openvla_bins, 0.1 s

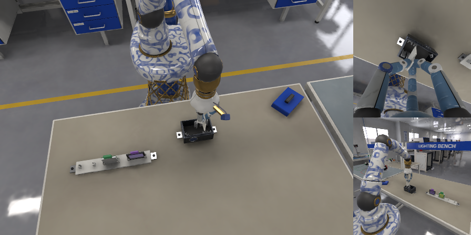R 94 -2 793, 5 50 86, -99 16 -3, 0, tips 0 -11 146, 6 4 146, -5 4 146. Base. Camera 1663, -4 -51 -86

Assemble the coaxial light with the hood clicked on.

128 130 132 128 128 128 18 128 128 128 128 128 128 128 128 128 128 128 128
